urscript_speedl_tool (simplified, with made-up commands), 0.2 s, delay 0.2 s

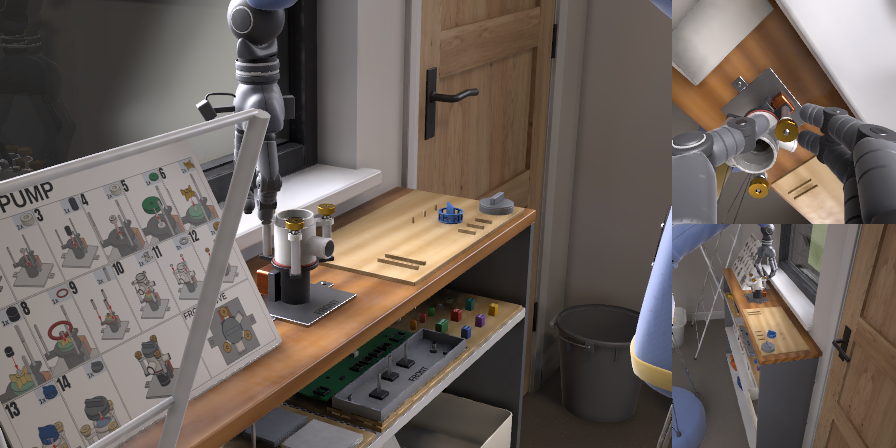R -106 422 1362, 1 100 1, -26 -1 96, 30, tips 0 -27 176, 15 25 178, -15 26 177. Camera 1427, 0 32 95, 100 0 0

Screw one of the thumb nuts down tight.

speedl(in_tool([0.000, 0.000, 0.000, 0.00, 0.00, 0.00]), a=5)
rq_move(213)
set_thumb([0.000, 0.027, -0.001])
set_index([0.000, -0.023, 0.000])
set_middle([0.000, -0.025, -0.001])
